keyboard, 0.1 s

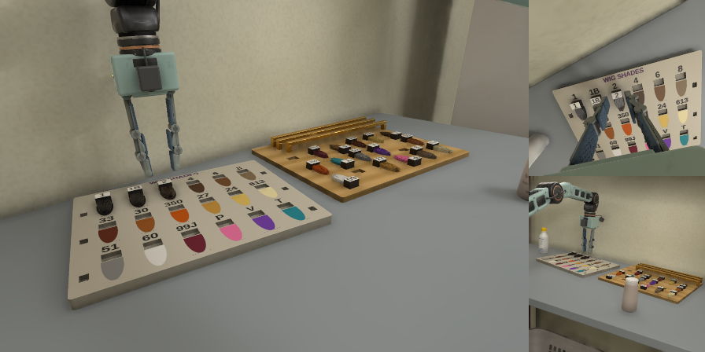R -195 203 553, 2 100 -2, 89 0 46, 36. Base. Camera 275, -1 40 92, 100 4 0

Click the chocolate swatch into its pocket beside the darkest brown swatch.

> r4
